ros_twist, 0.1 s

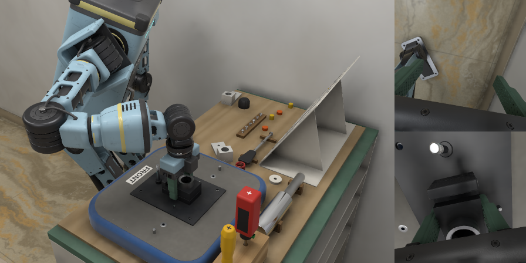R 312 -528 928, 0 0 -100, 50 86 0, 56. L -24 279 341, -4 9 -100, 50 87 6, 110. Base. Camera 417 -1365 1648, -6 84 -54, 100 7 0

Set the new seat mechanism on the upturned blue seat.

right_twist: {linear: {x: 0.000, y: 0.000, z: 0.000}, angular: {x: 0.00, y: 0.00, z: 0.00}}
right_gripper: {position: 0.069}
left_twist: {linear: {x: 0.000, y: 0.000, z: 0.000}, angular: {x: 0.00, y: 0.00, z: 0.00}}
left_gripper: {position: 0.110}
cmd_vel: {linear: {x: 0.000, y: 0.000}, angular: {z: 0.00}}
